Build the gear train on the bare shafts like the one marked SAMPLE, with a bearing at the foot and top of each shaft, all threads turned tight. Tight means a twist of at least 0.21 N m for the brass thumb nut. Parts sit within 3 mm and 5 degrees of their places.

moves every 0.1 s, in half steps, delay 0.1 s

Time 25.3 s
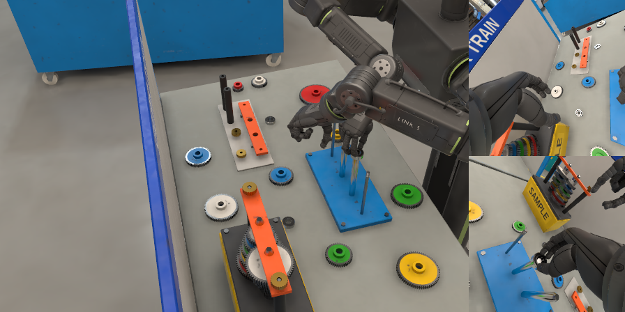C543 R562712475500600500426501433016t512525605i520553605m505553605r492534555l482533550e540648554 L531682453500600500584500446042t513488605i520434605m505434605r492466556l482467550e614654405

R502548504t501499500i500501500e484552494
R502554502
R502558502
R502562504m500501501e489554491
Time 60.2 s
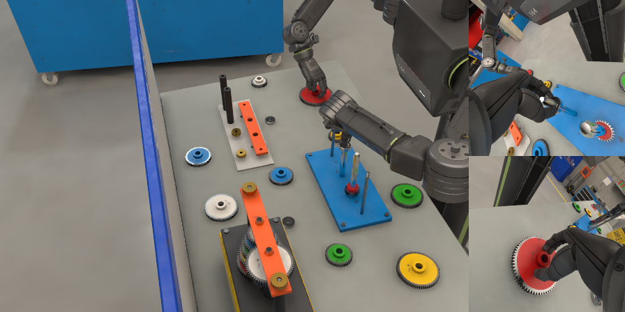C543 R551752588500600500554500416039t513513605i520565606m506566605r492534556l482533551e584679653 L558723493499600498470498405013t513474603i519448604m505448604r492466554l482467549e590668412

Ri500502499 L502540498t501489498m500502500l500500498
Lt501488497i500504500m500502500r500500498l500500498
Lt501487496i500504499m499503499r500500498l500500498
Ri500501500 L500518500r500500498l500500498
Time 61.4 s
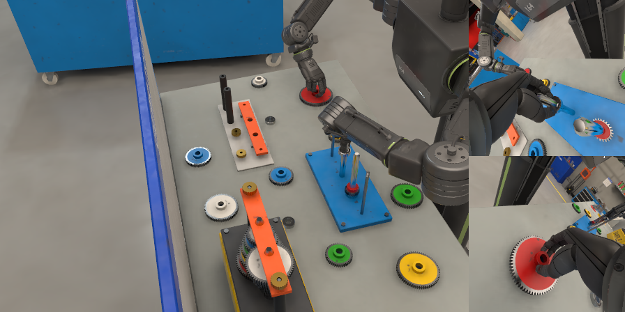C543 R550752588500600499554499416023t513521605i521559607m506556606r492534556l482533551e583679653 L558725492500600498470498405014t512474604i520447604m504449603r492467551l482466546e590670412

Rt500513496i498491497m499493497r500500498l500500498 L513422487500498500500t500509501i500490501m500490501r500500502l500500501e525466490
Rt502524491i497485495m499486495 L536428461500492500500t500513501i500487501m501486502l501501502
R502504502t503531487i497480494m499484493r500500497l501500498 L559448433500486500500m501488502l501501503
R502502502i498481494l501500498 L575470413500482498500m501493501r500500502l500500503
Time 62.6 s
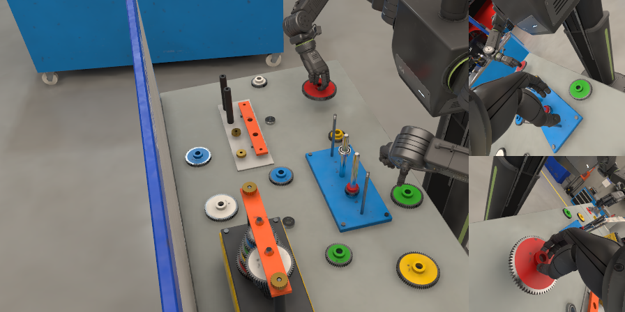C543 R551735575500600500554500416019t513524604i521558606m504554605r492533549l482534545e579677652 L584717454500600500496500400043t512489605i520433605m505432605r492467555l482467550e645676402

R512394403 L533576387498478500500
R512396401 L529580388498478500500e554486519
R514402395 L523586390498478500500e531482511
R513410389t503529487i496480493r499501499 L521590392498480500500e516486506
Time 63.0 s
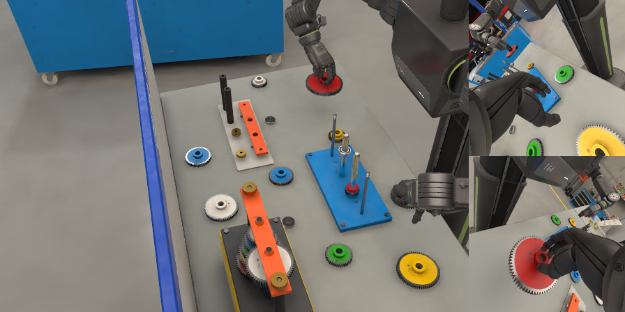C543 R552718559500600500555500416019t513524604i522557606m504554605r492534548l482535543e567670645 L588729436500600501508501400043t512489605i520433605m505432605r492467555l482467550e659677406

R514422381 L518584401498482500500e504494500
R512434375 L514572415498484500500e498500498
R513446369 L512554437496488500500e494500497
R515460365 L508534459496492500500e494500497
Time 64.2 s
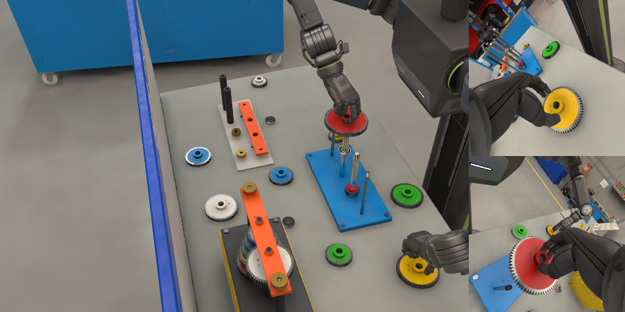C543 R558705496500600501555501417019t512524604i522557606m504554605r491535547l482535543e536649589 L591746416500600500521500402043t512489605i520433605m505432605r492467555l482467550e660675406

R502498480
hold
hold
hold
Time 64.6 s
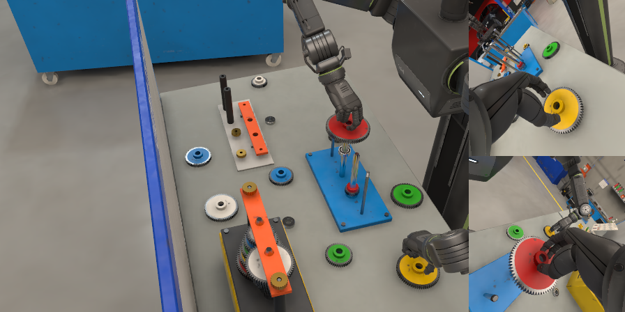C543 R558706493500600500555500416019t512524604i522557606m504554605r491535547l482535543e535649583 L591746416500600500521500402043t512489605i520433605m505432605r492467555l482467550e660675406

hold
R502494502t505530486i495479492r500501500
hold
R502494504 L502498504
R501494506 L501498506
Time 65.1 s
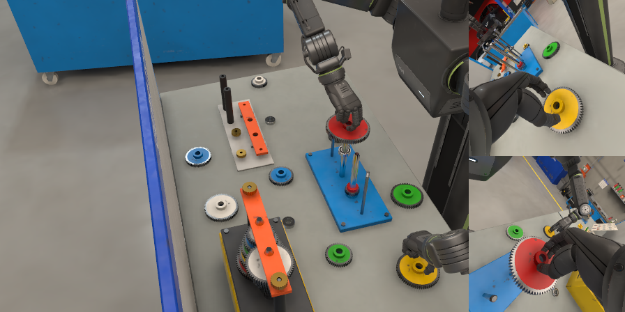C543 R558706492500600500555500416019t513524604i519558606m504554605r491536547l482535543e535650583 L591746416500600500521500402043t512489605i520433605m505432605r492467555l482467550e660675406

Rt503530487i499480493m501488495
hold
hold
hold
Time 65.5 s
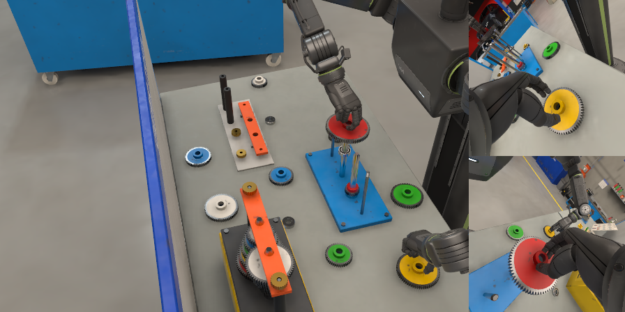C543 R558706493500600500555500416019t514524604i518558606m505554605r491536547l482535543e535650584 L591746416500600500521500402043t512489605i520433605m505432605r492467555l482467550e660675406

R500494502499500494500t501530487 L502512504
R496494500495500487500e494522503 L500526504
R494498499495500485500 L500534504
R496504500497500488500 L500532504
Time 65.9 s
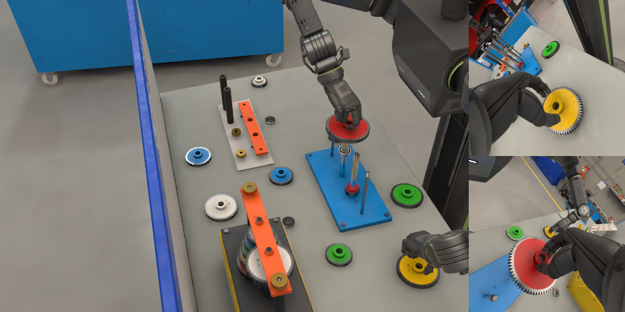C543 R558705492503600499555498416019t513524604i519557606m505554605r491536547l482535543e534651584 L591748416500600500521500402043t512489605i520433605m505432605r492467555l482467550e660675406

R500508502499500492500 L502522504
R502512502 L504514502
R504520502 L504506502
R502530502
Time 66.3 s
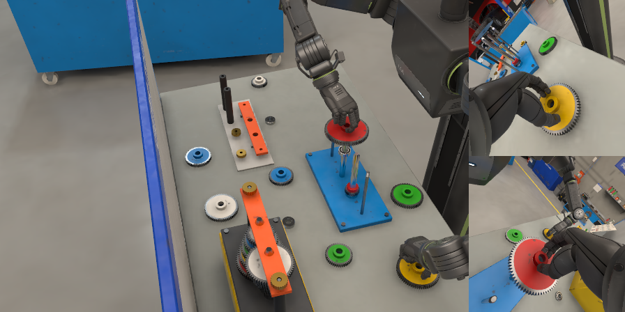C543 R557708492509600498555494417019t512524604i519557606m505554605r491536547l482535543e533655584 L591753416501600500521500402043t512489605i520433605m505432605r492467555l482467550e658676405

R502538502e495520493
R502542502500500496500e495522491 Lt501500500
R502536504503500488500
R502530504508498477500
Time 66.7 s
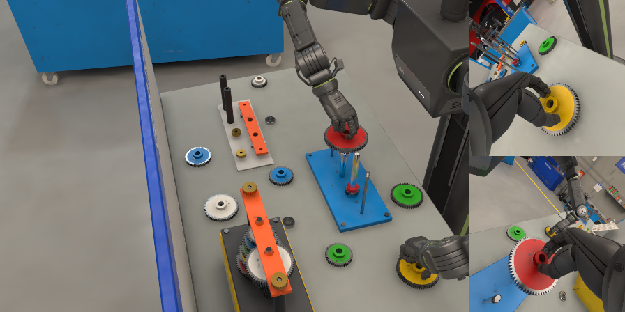C543 R557714492509600498555493417019t511524604i519557606m505554605r491536547l482535543e532658584 L591753417500600500521500402044t512489605i520433605m505433605r492467555l482467550e658676405

R502524504511498469500
R502524504511498465500
R502524504512498463500
R502526504511498465500t508530487i499481493
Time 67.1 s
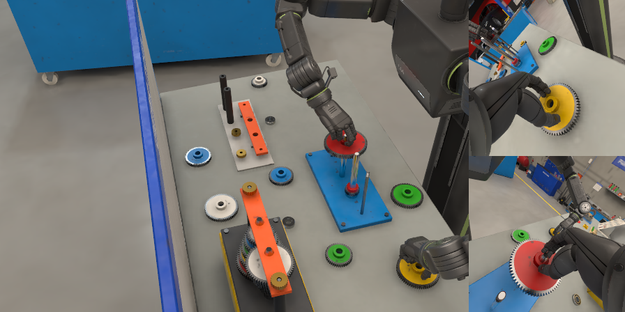C543 R557719492524597503554489417019t508524604i519557606m505555606r491536547l482535543e531667582 L591753416500600500521500402044t512489604i520433605m505432605r492467555l482467550e658676405

R503532506511498471500t510529487i499486495m499485493 Lt501501500
R505538507508498481500e499540486
R507548507505498488500e501538490
R510562505t508527488m499484492e501540488
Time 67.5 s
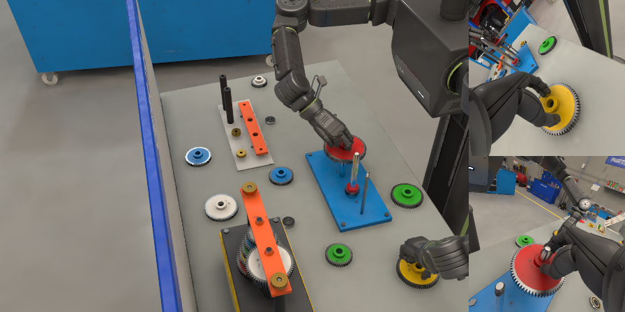C543 R557723493540591509552485416016t507526603i519554605m505556606r491536547l482535543e530675580 L591753417500600500521500402044t512489604i520433605m506433605r492467555l482467550e658676405

R510572505e501540488 Lt501500500m500499501
R510574505e503540492
R510572505e503538490
R510572505e505540494 Lm500498501
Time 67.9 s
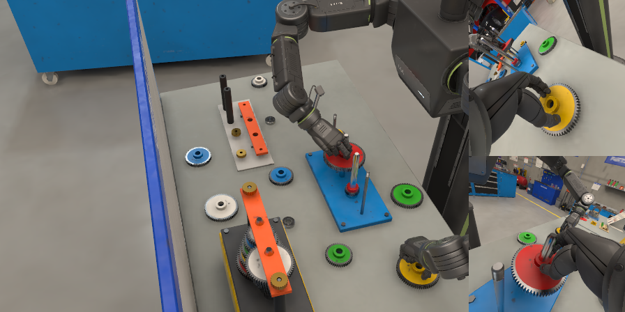C543 R557731493543590510552484416016t508526603i519554605m504556605r491536547l482535543e530680578 L591753417500600500521500402044t513490604i520433605m505433605r492467555l482467550e658676405

R509572507e505542492
R509572507e507544495
R509566507e507542495 Lt500499500
R510560505e507536495
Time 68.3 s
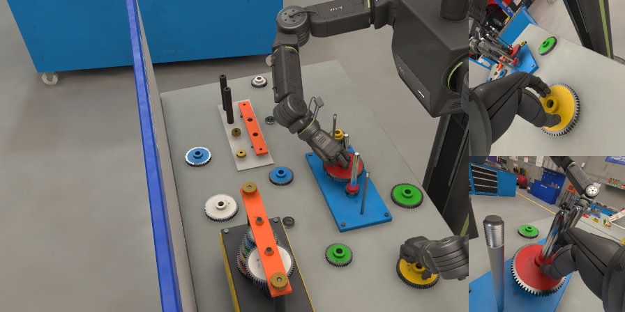C543 R557741493543590510552484416016t508526603i519554605m504556605r491536547l482535543e531686577 L591753417500600500521500402044t513489604i520433605m505433605r492467555l482467550e658676405

R510546505e505524492 Lm500498501
Re503516492
hold
hold
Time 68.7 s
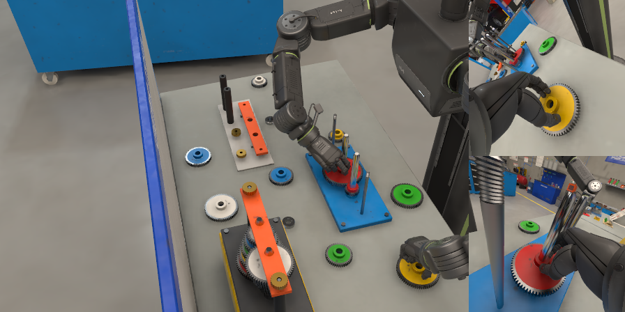C543 R557745492543590509552484416016t508526603i519554605m504556605r491536547l482535543e532689576 L591753417500600500521500402043t513489604i520433605m505433605r492467555l482467550e658676405

hold
R511530507 Lm501497501
R511532507
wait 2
R511518507t505521492i499488496m501488495 L500502500t500497500i500502500m500501500
R511500507t502507498i500496499m500496499 Lt500492500i500508500m500508500
R512494505t500499500i500501500m499500500 L500502498498502500500t500488500i500512500m500512500
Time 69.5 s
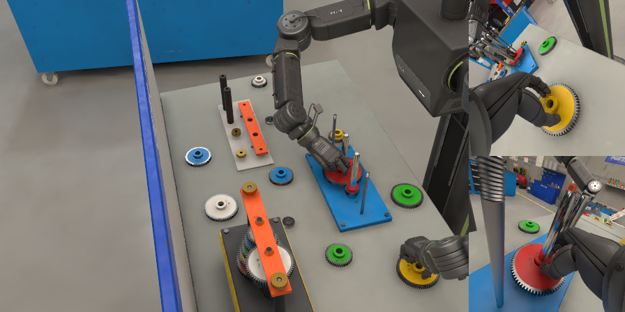C543 R557745492543590509552484416016t509526603i520554605m504556605r491536547l482535543e532689576 L591753417500600500521500402042t513488604i520434605m505433605r492467555l482467550e657676405

R512488505t500499500i499502500m499501500 Lt499488500i500511500m500512500
R510478505t501499500i499503500m500502500 L502502502t499488500i500507500m500510500
R504466502t502500500i500503500m500502500e496474500 L502502500500500500500t500497499i500502499m500502499
R483452490t503496500i500506500m501505499r500499501l500500501 Lt501487496i499506498m499505497r500499499l500500499
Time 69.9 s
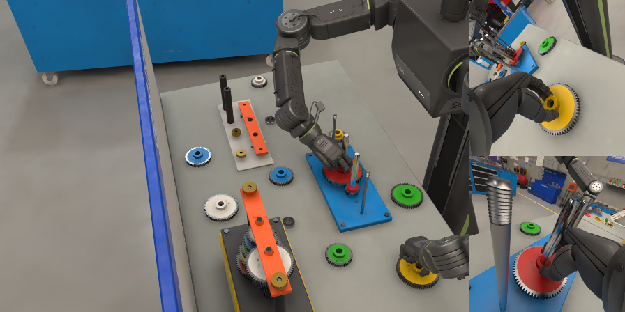C543 R558743493543590510553484416022t508523603i519556605m503558605r491536547l482535543e531688577 L591752416500600499520500402025t512481605i520444606m506443606r492467555l482467550e658676405

R461442484500504502500t503491501i500509501m501507500r500498503l501498502 Lt503477492i498510497m499509496r500500497l501500498
R439444506497514508500t503491501r500499505l500498504 L500500502t503475491i498513496m499510496
R428452539496524516500t502494501i500504500m501503500l500499503 L500494504t503475491i498516495m500513495r500500498l501500498
R425464569498532522500m501501500r500500502e501446595 L499480508r500500498l500500498
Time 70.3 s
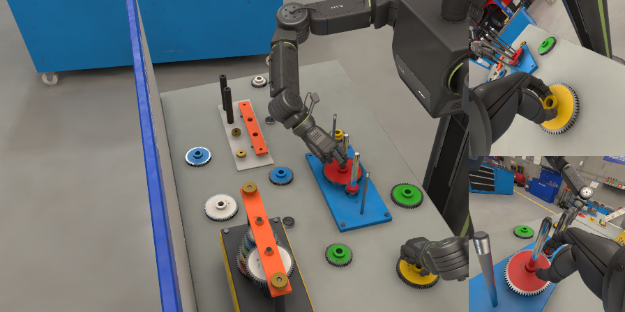C543 R551734492541591508549485414038t511515604i519565606m504565605r491534551l482533546e531682577 L591753416500600500520500402022t513478604i520443605m505443605r492467552l483467548e658676405

R429472587497536526500t501499501r500500502l501500501e509442609 L498460516r500500498l500500498e504496502
R440478599499538528500l501500501e519442616 L496432536r500500498l500500498e521494508
R452478604501538528500t501500500r500500502l500500501e529442617 L496406558
R465478609501538528500r500500502l500500501e539440614 L495392574t503474490i498514496m499511496r500499498l500499498
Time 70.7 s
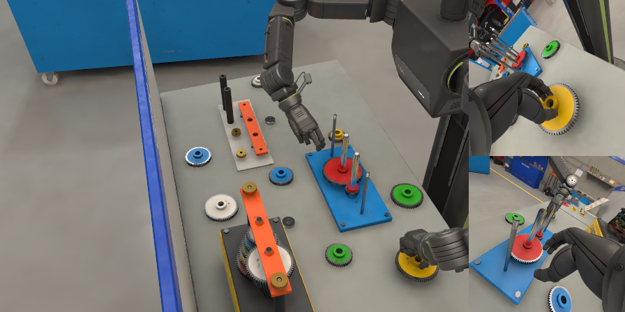C543 R539730506528596500532491406040t512513605i519565605m505566605r491534553l482533547e532673595 L590746419500600500520500402021t513479604i520445605m506444605r492467550l482467545e659675406

R475480612503538528500l500500501 L494388582
R487480615505538527500l500500501 L492388584
R497480616507538527500r500500501l500500501 L492388584e502484502
R506482605506532523500l501500501 L492390586i497515495m500513495r499499499l500499499
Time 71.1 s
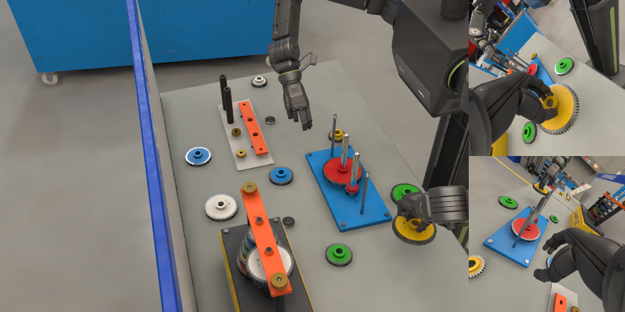C543 R534727524511599497512496401040t513513604i519565605m505566605r491534555l482533549e540663615 L589728432500600499521499402021t513478604i521444606m505444605r492466548l482466544e664675408

R511486588506526519500l501500501 L489392587
R510492561505518513500e546502559 L485398593
R506494537e529514537 L476406596
L466420603t503475491r500499499
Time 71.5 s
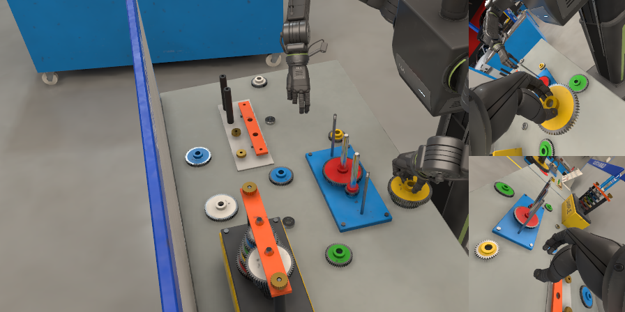C543 R535725538501600499497499400040t513513604i519565605m505566605r492534555l482533550e550659629 L586711447500600499521499402021t513478604i520444606m505444605r491465548l482465543e661673407

R501498508502502500500 L457432608
R502500504 L447450613502498500500
L438466617
L430486616
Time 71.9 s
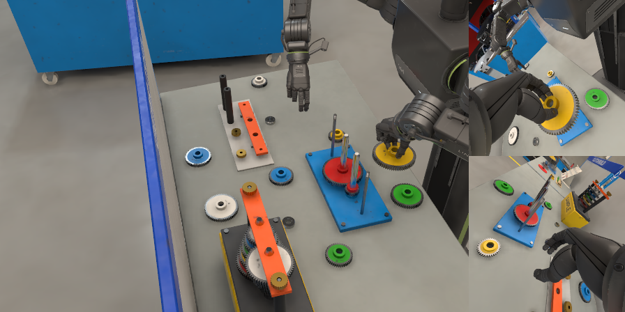C543 R535724539500600500496500400040t513513604i519565605m505566605r492534555l482533550e552660631 L579701464501600499521499402021t513478604i520444606m505444605r491464547l482465543e643673402

L425502613
L423516609
L424524601
L438524582
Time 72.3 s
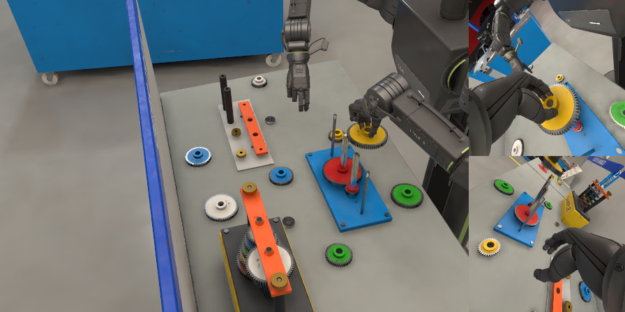C543 R535724539500600500496500400040t513513604i519565605m505566605r492534555l482533550e552660631 L566702482501600499521499402021t513478604i520444606m505444605r491464547l482465543e616673402

L454520562e417502530
L470512539
L484506523
hold
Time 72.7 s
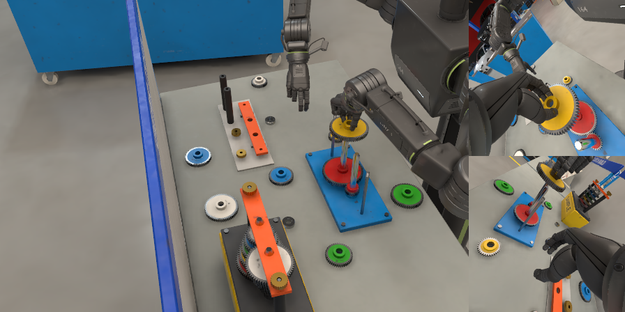C543 R535725539500600500496500400040t513513604i519565605m505566605r492534555l482533550e552660631 L559705492501600499521499402021t513478604i520444606m505444605r491464547l482465543e600674407

L498498504
hold
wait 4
L502496498
hold
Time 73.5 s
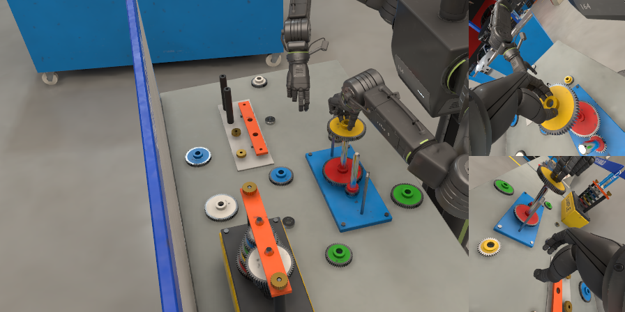C543 R535724539500600500496500400040t513513604i519565605m505566605r492534555l482533550e552660632 L558706493500600500521500402021t513478604i520444606m505444605r491464547l482465543e598674407

hold
hold
hold
L504512502
L506530503
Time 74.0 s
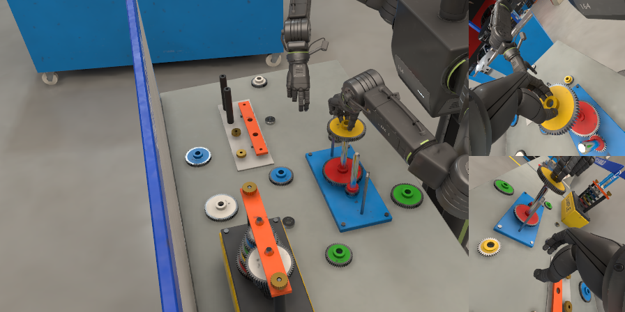C543 R535724539500600500496500400040t513513604i519565605m505566605r492534555l482533550e552660631 L558706492500600500521500402021t513478604i520444606m505444605r491464547l482465543e599674407

L506542501
L504546500
L502544498502500496500
L502542500505500488500
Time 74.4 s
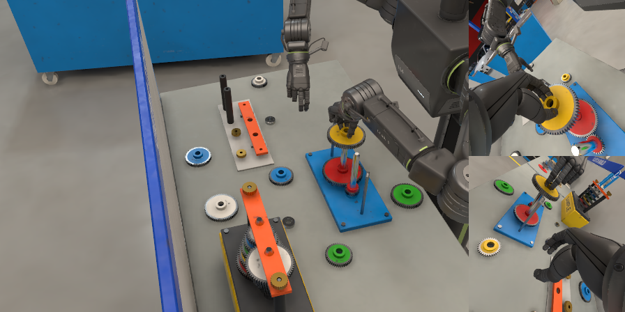C543 R535724539500600500496500400040t513513604i519565605m505566605r492534555l482533550e552660631 L558713493501600500521500402021t513478604i520444606m505444605r491464547l482465543e599677407

L500540498510498479500
L498538498515498471500
L498540498517498466500
L498540498520500464500
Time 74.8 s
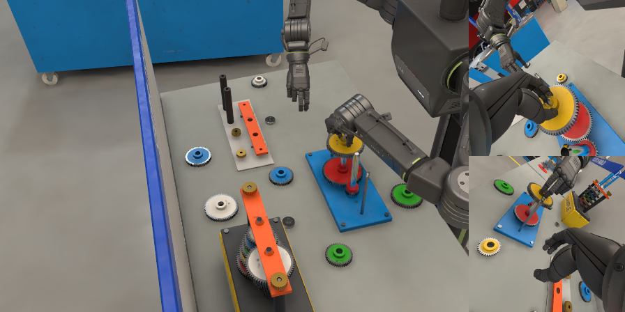C543 R535725539500600500496500400040t513513604i519565605m505566605r492534555l482533550e552660631 L558721492513599506522503403021t513478604i520445606m505444605r491464547l482465543e600682407

L500542498520500462500
L500546498520500464500
L500560498513500473500e491536511
L502572498508500485500t502474491m500515494e493534511
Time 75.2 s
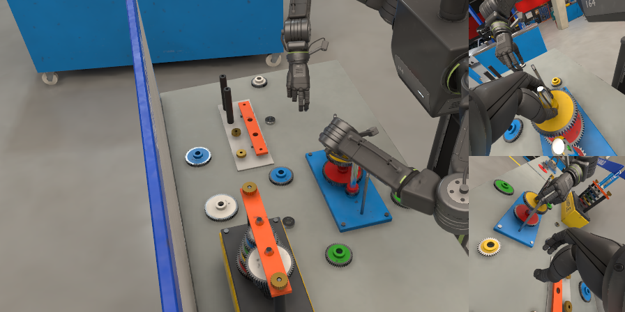C543 R535724539500600500496500400040t513513604i519565605m505566605r492534555l482533550e552660632 L558728492534593517523509403018t513477604i519449604m505444606r491464547l482465543e598688408

L502568498t502474490i499511496m500516493e495526510
L502552498e497520506
L502528500e498510504
hold
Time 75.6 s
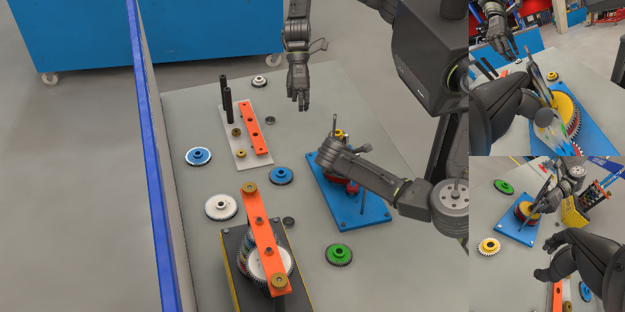C543 R535725539500600500496500400040t513513604i519565605m505566605r492534555l482533550e552660631 L558739492538591519524510403018t513477604i520450604m506443606r491464547l482465543e598693410

hold
R502500498
hold
hold
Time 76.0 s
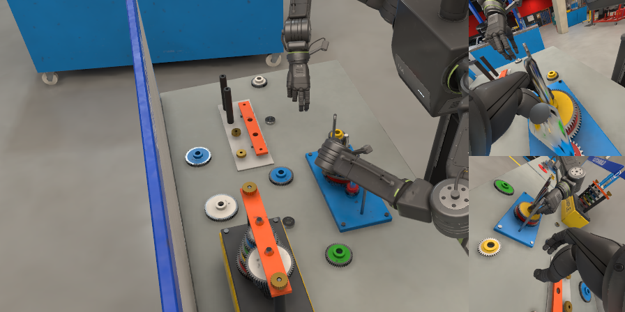C543 R535725539500600500496500400040t513513604i519565605m505566605r492534555l482533550e552660631 L558739492538591519524510403018t513477604i520450604m506443606r491464547l482465543e598693410

R516510500500492502500 Lt501486496i499505498m499509497
R530522499500480502500 L502500500t499500500i499500500m500501500
R549536497500468500500 L504496500t500501500i500499500m500499500
R561546494500460500500 L502490500t500501500i500498500m500499500
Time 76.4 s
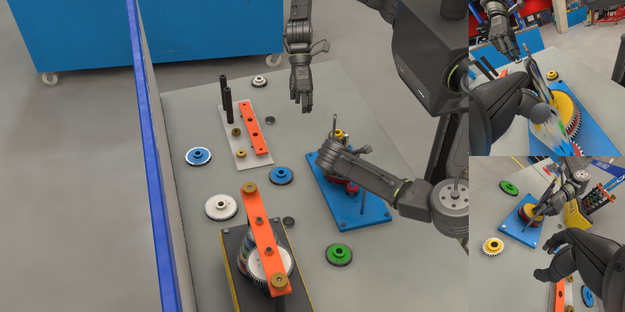C543 R538727539500600500502500400040t513513604i519565605m505566605r492534555l482533550e552661631 L558739492538591519524510403020t513479605i520450604m505442606r491464547l482465543e598693410

R569552493500454500500 L502480500t500501500i500497500m500498500
R573556493500452500500 L498468498t500502499i500496500m500498499
R575556493500450500500e472526473 L480452494t500507500i500490501m500493500r500500502l500500502
R573556495500452500500e471524467 L464444482t500508500i500488501m500493499r500501503l500501503
